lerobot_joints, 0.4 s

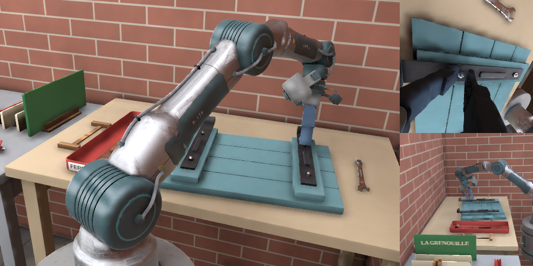R joints 26 50 55 -11 94 -115, 575 -319 67, -38 -1 -92, -92 1 38, 17. Torso joints 29. Base. Camera -460 -280 518, 88 23 -41, 27 -96 4
{"j1.pos": 26.3, "j2.pos": 50.4, "j3.pos": 55.5, "j4.pos": -10.5, "j5.pos": 93.8, "j6.pos": -114.6, "grip.pos": 19, "t1.pos": 29.0, "forward.pos": 0.0, "left.pos": 0.0, "turn_left.pos": 0.0}

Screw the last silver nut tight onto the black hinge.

{"j1.pos": 26.2, "j2.pos": 51.5, "j3.pos": 55.1, "j4.pos": -10.7, "j5.pos": 93.7, "j6.pos": -117.6, "grip.pos": 12, "t1.pos": 29.0, "forward.pos": 0.0, "left.pos": -0.1, "turn_left.pos": 0.0}
